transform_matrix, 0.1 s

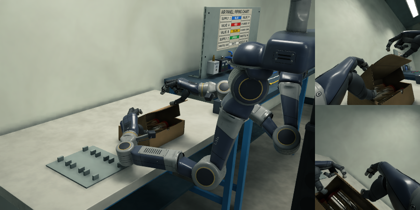R 500 16 211, 70 25 -67, 63 22 75, 42, tips 14 20 124, 24 77 125, 6 77 125, -10 40 66, -22 39 59. L 552 120 117, 24 -92 -31, -61 11 -79, 67, tips 14 -3 124, 23 -85 125, 7 -86 125, -10 -40 66, -21 -39 59. Base. Camera -277 1097 610, 58 -75 -31, -78 -62 4
right matrix: -0.336 0.628 0.702 0.500 0.942 0.222 0.252 0.016 0.003 0.746 -0.666 0.211; gripper: 0.042; thumb: 0.014 0.020 0.124; index: 0.024 0.077 0.125; middle: 0.006 0.077 0.125; ring: -0.010 0.040 0.066; little: -0.022 0.039 0.059
left matrix: -0.758 -0.606 0.243 0.552 -0.381 0.108 -0.918 0.120 0.530 -0.788 -0.312 0.117; gripper: 0.067; thumb: 0.014 -0.003 0.124; index: 0.023 -0.085 0.125; middle: 0.007 -0.086 0.125; ring: -0.010 -0.040 0.066; little: -0.021 -0.039 0.059
base: 0.000 0.000 0.000

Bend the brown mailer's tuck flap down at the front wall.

right matrix: -0.336 0.631 0.699 0.498 0.942 0.223 0.252 0.016 0.003 0.743 -0.669 0.192; gripper: 0.047; thumb: 0.015 0.016 0.125; little: -0.021 0.039 0.059
left matrix: -0.758 -0.604 0.244 0.552 -0.382 0.108 -0.918 0.121 0.529 -0.789 -0.312 0.119; gripper: 0.056; thumb: 0.015 -0.006 0.124; index: 0.023 -0.087 0.125; middle: 0.007 -0.087 0.125
